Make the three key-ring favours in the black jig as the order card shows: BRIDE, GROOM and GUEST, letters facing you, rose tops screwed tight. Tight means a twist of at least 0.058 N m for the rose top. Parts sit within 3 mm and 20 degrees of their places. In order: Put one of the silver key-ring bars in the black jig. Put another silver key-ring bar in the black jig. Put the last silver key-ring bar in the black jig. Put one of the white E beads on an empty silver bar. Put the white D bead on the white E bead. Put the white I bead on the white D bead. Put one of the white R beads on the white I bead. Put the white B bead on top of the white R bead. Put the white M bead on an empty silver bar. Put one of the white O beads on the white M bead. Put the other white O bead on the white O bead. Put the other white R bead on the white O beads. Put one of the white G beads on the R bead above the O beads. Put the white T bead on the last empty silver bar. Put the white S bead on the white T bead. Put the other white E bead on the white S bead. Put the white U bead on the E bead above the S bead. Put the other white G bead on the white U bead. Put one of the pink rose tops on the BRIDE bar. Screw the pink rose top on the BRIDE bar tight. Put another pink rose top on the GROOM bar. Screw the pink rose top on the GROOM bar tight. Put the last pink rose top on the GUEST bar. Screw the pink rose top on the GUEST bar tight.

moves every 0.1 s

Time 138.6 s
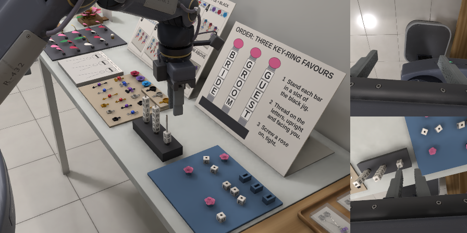C534 R501623430500600500526500404021e466530369 L414601449500600500542500409110e343508447

R532529467500544500500
R531529467500544500500
R531529467500544500500
R531529467500544500500
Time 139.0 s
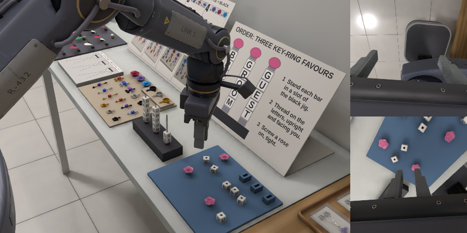C534 R515636416499600500461500408021e471535367 L414601449500600500542500409110e343508447

R529526470500541500500
R525523474500536500500
R518517481500526499500
R510509489500515499500
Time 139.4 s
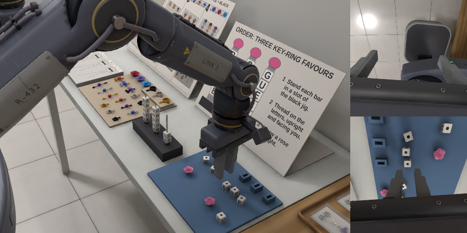C534 R525645406499600500422499438021e476541367 L414601449500600500542500409110e343508447

R505503494500508499500
R501501497
hold
hold
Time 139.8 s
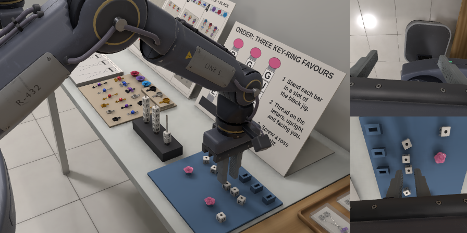C534 R527647404500600500416500446021e476542367 L414601449500600500542500409110e343508447

hold
hold
R499506500500499500500
R499512500
R500514499
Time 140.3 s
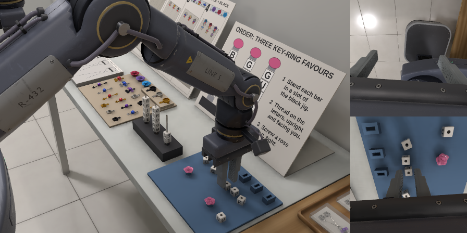C534 R527650404500600500416500445021e477543368 L414601449500600500542500409110e343508447

R500511499
hold
R499501500
R499499500500500500487
hold
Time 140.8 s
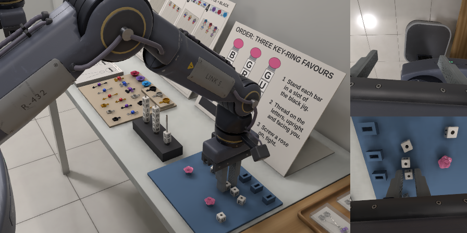C534 R527653404500600500416500445021e477545369 L414601449500600500542500409110e343508447

hold
R500500499
hold
R499500499
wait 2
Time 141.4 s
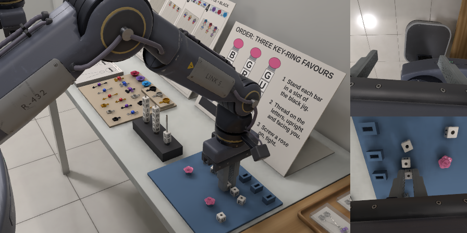C534 R527653405500600500416500445014e477545369 L414601449500600500542500409110e343508447

R499491500501499500500
R497480501501497500500
R492467506500490500500
R486459512500482500500
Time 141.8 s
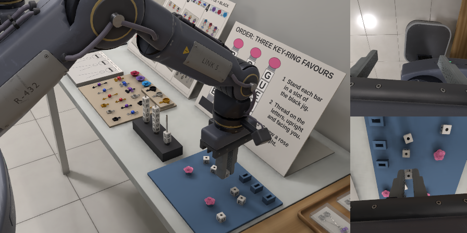C534 R526645406500600500420500439014e475540367 L414601449500600500542500409110e343508447

R479460520500472500500
R473465526500463500500
R469473530499458500500
R466479533499454500500
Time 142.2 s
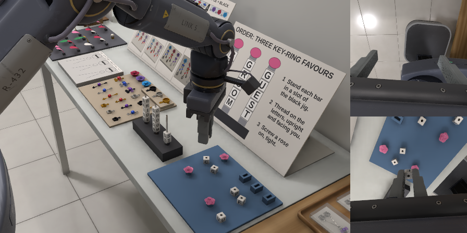C534 R515630416500600500461500408014e469532367 L414601449500600500542500409110e343508447

R465483534500453500500
R464485534500453501500e496499505
R468487530500457500500e497502506
R472489527500461500500e496502508
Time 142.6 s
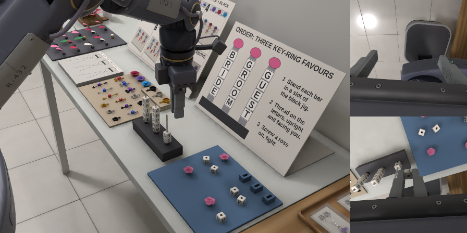C534 R499623432500600500535500406014e466531369 L414601449500600500542500409110e343508447

R479492519500472500500
R487494512501483500500
R494498505501492501500
R498499500
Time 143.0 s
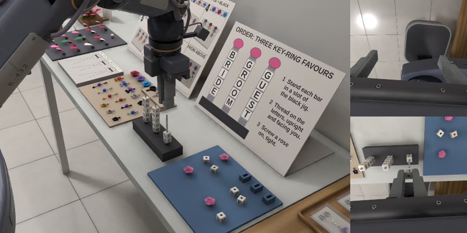C534 R494621437500600500556500417014e465531371 L414601449500600500542500409110e343508447

hold
hold
R500506498
R500513498
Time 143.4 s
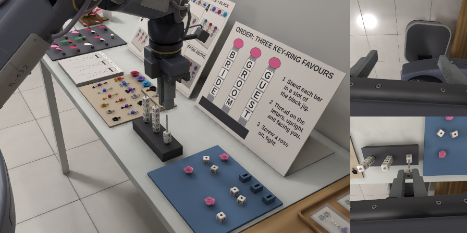C534 R494622437500600500556501417014e465532371 L414601449500600500542500409110e343508447

R500514498
R500512499500501499500
R499515499
R499519499
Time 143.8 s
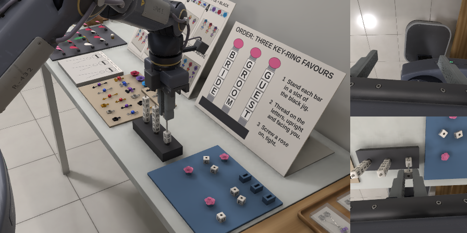C534 R494630437500600500555500417014e466534373 L414601449500600500542500409110e343508447

R500521499
R500522499
R499517499
R499509499500500500514
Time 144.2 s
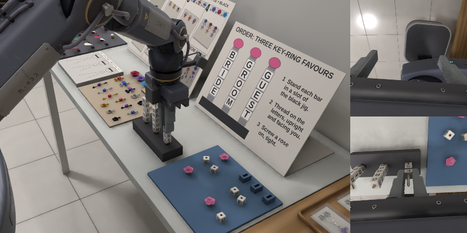C534 R494638437500600500555500417014e468538376 L414601449500600500542500409110e343508447

R499504499500500500507
R500501499
hold
hold
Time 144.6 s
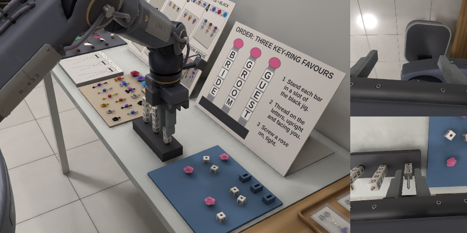C534 R494639437500600500555500417021e468538376 L414601449500600500542500409110e343508447

hold
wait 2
R499490499
R499479499
R500464499
